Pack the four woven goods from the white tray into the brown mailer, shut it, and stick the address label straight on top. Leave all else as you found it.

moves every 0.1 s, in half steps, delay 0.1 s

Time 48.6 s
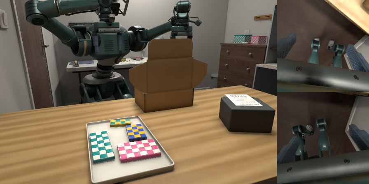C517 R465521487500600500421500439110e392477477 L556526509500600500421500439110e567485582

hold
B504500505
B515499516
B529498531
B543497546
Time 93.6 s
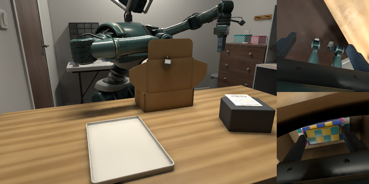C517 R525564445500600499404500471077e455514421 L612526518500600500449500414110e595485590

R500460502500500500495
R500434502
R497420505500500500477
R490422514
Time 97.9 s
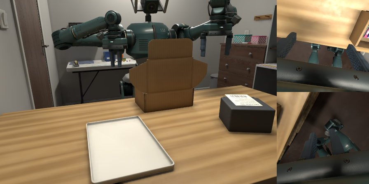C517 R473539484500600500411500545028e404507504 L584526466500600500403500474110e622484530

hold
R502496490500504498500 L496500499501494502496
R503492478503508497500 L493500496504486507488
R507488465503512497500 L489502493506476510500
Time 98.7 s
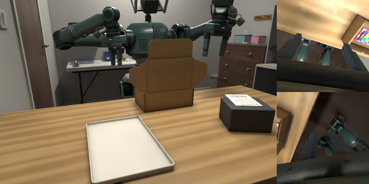C517 R475535474505600504418502557028e409506500 L581527465489599505414493450085e620486528

R509482449505520495500 L484502492508466516492
R510482451505518495500 L486502490507466514500
R508482451504518493500 L486500490507466514491
R508482451504518493500 L484500492509468515500
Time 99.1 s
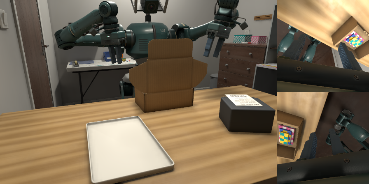C517 R477531463510599507427503568028e413505495 L577527463476597506431487429068e620488527

R508482451503518495500e523482483 L485502492509466515491
R510482451503518495500e522480485 L484502490508466516500
R510482451504520493500e525486483 L486500490506466516492
R508484451506520493500e527492482 L486502490507466514500
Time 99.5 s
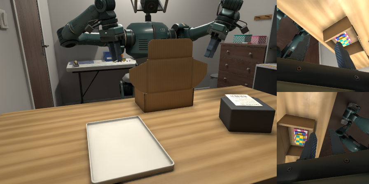C517 R478527452516598508437504577028e419502492 L574527461464593505452486413050e621491527

R508482451505518495500e529484483 L485500492509466515491
R508482451503518495500e529480484 L486502490509466515500
R511482449503518495500 L486500488508466516494
R513484448504518493500 L486500482508466516500
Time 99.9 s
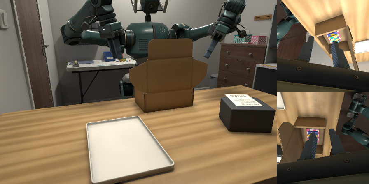C517 R480524441522597510449503586028e425499488 L571527459453589500477488403034e623493528

R515488448504518493500 L489502477507466514496
R519494447503520495500 L494506466507466514500e497504495
R524498446505520495500 L497504456509466515500
R528502445505518495500 L499504446509468515500
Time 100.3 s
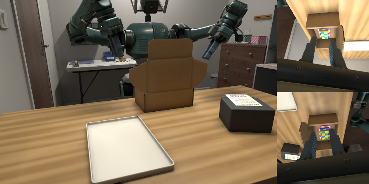C517 R484521430528596510461502592028e436497484 L569528453445583492504493400029e622494527

R528504447503516495497 L501506445507470514497
R521502458501514494500 L503504453503476511500
R516502471501510496500 L502504467502482507500
R508502485 L500500484501490504500
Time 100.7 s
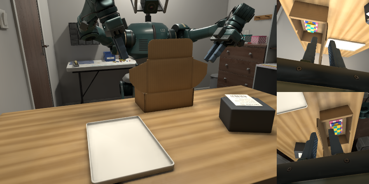C517 R489522420533594510472500596025e447495480 L569529442440578484524499403026e618496523

hold
hold
hold
hold
hold
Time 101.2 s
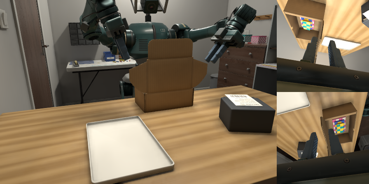C517 R490522419533594509473500596025e448495480 L569529441439578483527500404026e618497523

R512514503 L500510502
R523528506500498500500 L499520506500498500500
R529538507 L493530504
R527542509500498500500 L485532500500498500500
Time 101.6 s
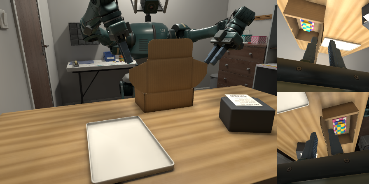C517 R494527420533594510472500596025e447498480 L568532442439578482528500404026e619498524

R519540507 L480532497
R512534503 L479528495
R506520501 L486518497
hold
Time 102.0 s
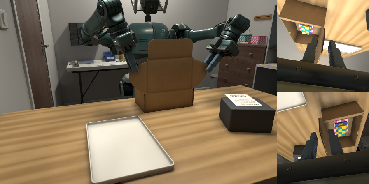C517 R496534421532594510472500596025e446502480 L565538441439578482528500404026e618501523

hold
R500498500500500500494 L500498500500500500493
hold
hold
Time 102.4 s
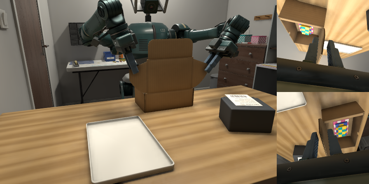C517 R496534421533594510472500596019e446502480 L565538441439578482528500404019e618501523

hold
R502500500500500500489 L500500500500500500489
hold
hold
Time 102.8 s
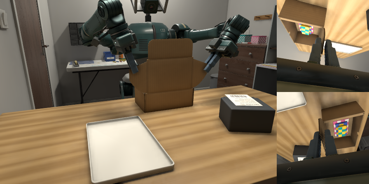C517 R497534421533594510472500596007e446502480 L565538441439578482528500404005e618501523

hold
R500500500500500500493 L500500500500500500495
hold
hold
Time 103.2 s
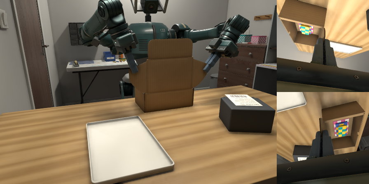C517 R497534421532594510472500596002e446502480 L565538441439578482528500404002e618501523

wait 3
R498500500
hold
hold
R498500501500506500500 L499500504500492500500
R499500506500516500500 L498500508500482500500
R498500510500526498500 L497500512502472500500
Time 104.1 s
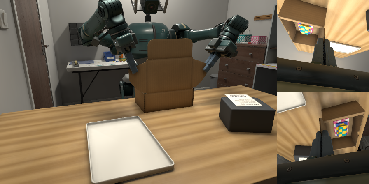C517 R496534421533594508477500597002e444502480 L564538442441578478534499406002e621500525

R499500514500534498500 L495500513502466500500
R499500514500538498500 L492500515502464500500e527470532
R500500515500538498500 L490500516502462500500
R500500515500538498500 L488500516502460500500
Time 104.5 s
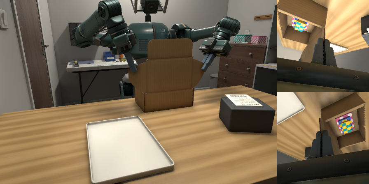C517 R496534424534594499503500600002e436504483 L563538445449577463558499418002e627495531

R502500515500538498500 L488500514502460500500
R504500516500540498500 L486500513502462500500
R505500514500540498500 L484500513502462500500
R505500514500538500500 L485500511502462500500
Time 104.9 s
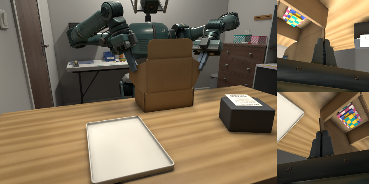C517 R497534427532594489532500595002e430504485 L560538448461577450579499438002e627486535

R507500514500538500500 L484498508502460500500
R509500515500538498500 L482498508502460500500
R509500513500538498500 L482498508502462500500
R509500513500538500500 L480500505502462500500
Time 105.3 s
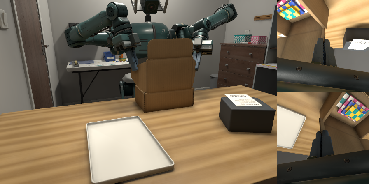C517 R498534430528594480558500582002e428503486 L557538449478577441593499464002e620475534

R510500511500538500500 L480500505501462502500
R512500511500538500500 L479500503501462502500e451470482
R512500511500538500500 L481498501502462500500
R514500510499538498500 L479498501502462500500
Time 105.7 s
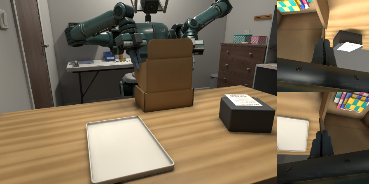C517 R500534432520594474579500561002e429502486 L553538450495577437600500492002e610469530

R515500508499538498500e511486497 L480500499500460500500
R515500508498538500500e514486495 L480500499500462502500
R515502508496538499500 L480500499500462502500
R514504510493536496500 L480502499494464500500
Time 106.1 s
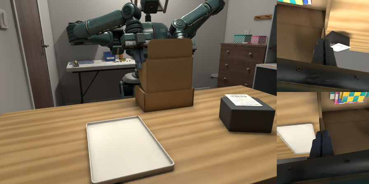C517 R503534434512594467593500536002e432500485 L549538450514577437598499521002e598466526

R509508513487530493500 L479508503488468499500
R503512519478520490500 L484512508478478497500
R499518522468510488500 L486518515469490492500
R496522524464502487500 L492522516466498489500
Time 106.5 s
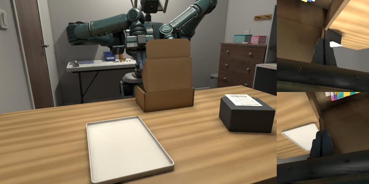C517 R504536438511586451598499520002e428502486 L546541452528565429593501537002e587466523

R492524523464498489500 L494522515466502489500e459504490
R493526521463494491500 L497524514466504487500
R493528519463492491500 L497526514467506485500e468532478
R492528515465492491500 L499526512467508485500e483550471
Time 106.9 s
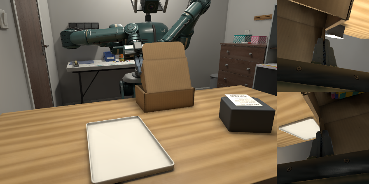C517 R502541442518568429597498523002e419508491 L546546455530540414594502534002e579469519

R495528513467492494500 L500526510470508486500e491558469
R495522511474492496500 L499520506476506488500e490550475
R496516507483494496500 L499516506484504492500e494538482
R499510504
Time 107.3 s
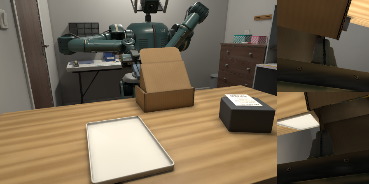C517 R501545444523552418596500527002e414513495 L546550457529521406596501529002e577479514

R501506502498498500500 L498504500498500500500
L499500498500500500500
hold
R502502500502498500510
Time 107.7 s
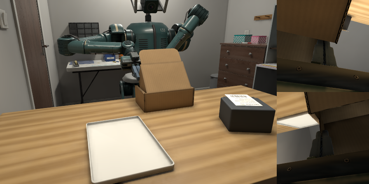C517 R501546445524550417596500527002e414514495 L546550457529519406596501530002e577481514

R502502500502498500508
hold
hold
R499500498500500500506
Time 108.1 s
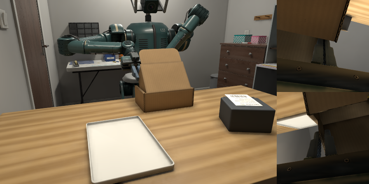C517 R501546445524551417596500528010e414514495 L546550457528520406596501529002e577480514

hold
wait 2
R498498501
R492490516
R484476531500498500506
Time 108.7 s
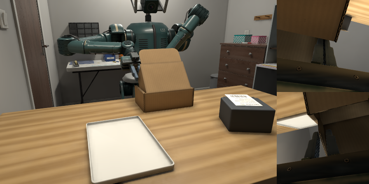C517 R501546445524551417596500528016e413513496 L546550457528520406596501529002e577480514

R471460534503492505500
R460450529507484512512
R456446518510476517500
R457446506512472519509
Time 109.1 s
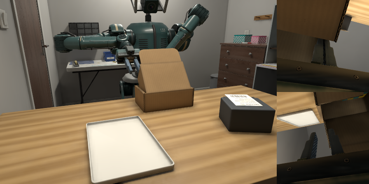C517 R494537452528555421593504536031e403508506 L546550457528520406596501529002e577480514

R457444498512472519500
R457444498512472519508
R464448497512470519500
R472450495511470521508
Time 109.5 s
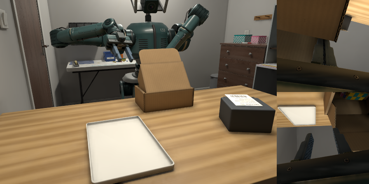C517 R485525452534566434582513555047e397504514 L546550457528520406596501529002e577480514

R492458492511470521500
R512466486514470520507
R532474481514470520500e544470447
R545480478511470521506e556466440
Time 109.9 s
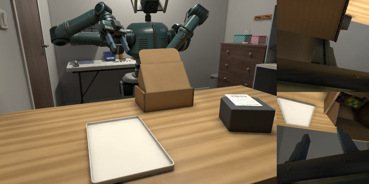C517 R484516450537577449565517574062e403499507 L546550457528520406596501529002e577480514

R551482476511472521500e565466438
R554482474511472521507e570464441
R554480474509472521500
R553480476510472519507
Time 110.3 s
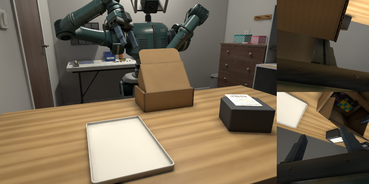C517 R495512444534587464545518588075e418492495 L546550457528520406596501529002e577480514

R553482476512472519500
R553486478511470521504
R549494483511470521500
R548504491512472519500
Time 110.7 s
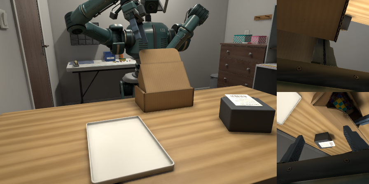C517 R507509440527594480521515597086e436486486 L546550457528520406596501529002e577480514

R544516499512472519500
R542526504509472521504
R542532506509472521500
R541532508512472519500
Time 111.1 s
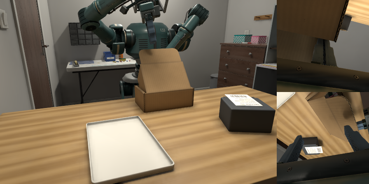C517 R516512440515599493498508600090e452484482 L546550457528520406596501529002e577480514

R541530508512472519500
R539528510510474519500
R529522507509480515500
R519516505506486510503
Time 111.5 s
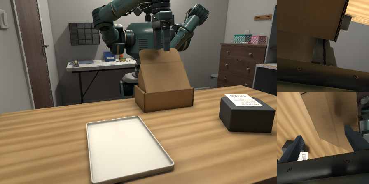C517 R525519441502600503478497597090e467485481 L546550457528520406596500529002e577480514

R510508502503492505500
hold
hold
hold
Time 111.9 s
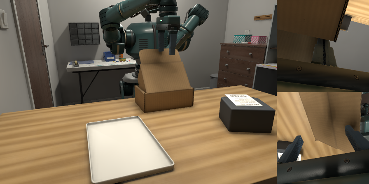C517 R527520442498600505473494596093e470485481 L546550457529520406596501529002e577480514

R500500498
hold
hold
hold
R496512509
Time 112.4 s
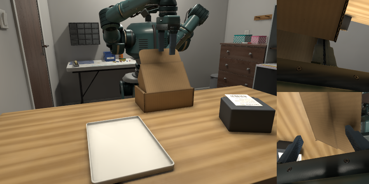C517 R527520442499600505473494596093e470485481 L546550457529520406596501529002e577480514

R491522520502498500504
R490528524504498501500
R491532527506498501503
R492538525506498501500
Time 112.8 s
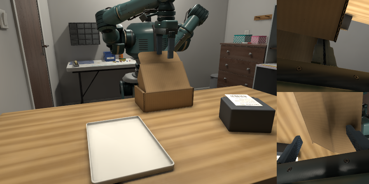C517 R525525446498600507472493596099e464488480 L545550457528518406596501528002e577481514

R493540519506498501500
R495542511505500503500
R499546506505500503495
R500548498
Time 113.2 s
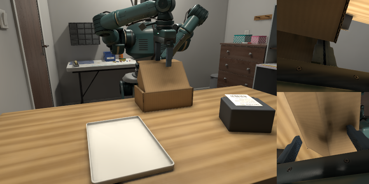C517 R524533449497599511473489595097e463492479 L546550457528519406596500528002e577481513

R502546492504500501482
R503542488506500501500
R504538484506500501485
R503532486507500504500
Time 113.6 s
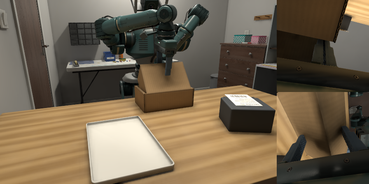C517 R525541447496599515473484595071e465497478 L546550457529520406596500529002e577480514

R502524490509500504500
R501514494508500502500
hold
hold
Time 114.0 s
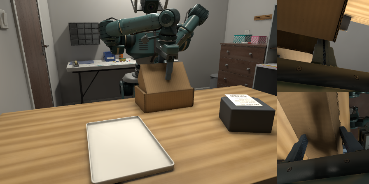C517 R525543445494598520473479594070e469498478 L546550457529521406596500529002e577480514

hold
L498500500498500500510
L498498500498500500506
L500500500
hold
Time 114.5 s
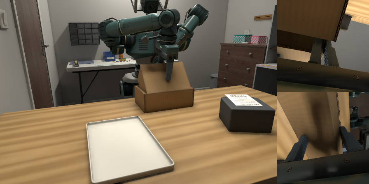C517 R525543445494598520473479594070e469498478 L546550457529520406596500530006e577480514

L500502500500500500506
hold
hold
hold
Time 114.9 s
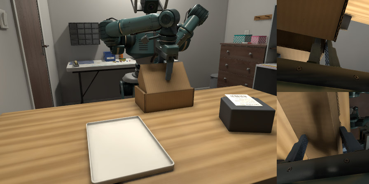C517 R525543446494598520473479594070e469498478 L546550457529519406596500530012e577481514

L500500502
L496498516
R500510500500500500495 L489494534
R500514500494500499500 L483488553
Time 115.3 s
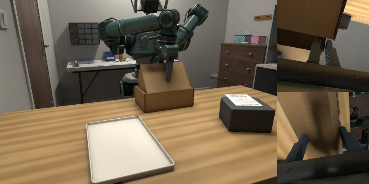C517 R525543445495598519473480594066e468498478 L545549461529520406596500529012e576480514

R497518503488500497500 L484484564500500500503
R496522507481500495500 L507478562e501478511
R496528507475500494500 L532476553
R496530507471500491500e448500501 L540478537
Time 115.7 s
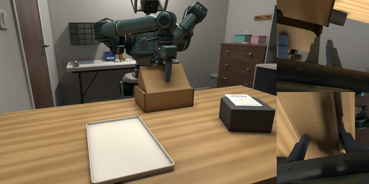C517 R525546447498600504472495596066e460498478 L546545474529520406596500529015e577476516

R498530508471500491503 L536484521
R496530507471498491500 L521492507
R496528507473498491500
R497524505481500495500 L500500500
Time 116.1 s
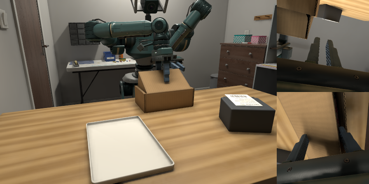C517 R524551448506598481472520594066e450498479 L551543477529520406596500529015e581473517

R499518504488500497500
R500514502496500499500
R500508500500500500500
hold
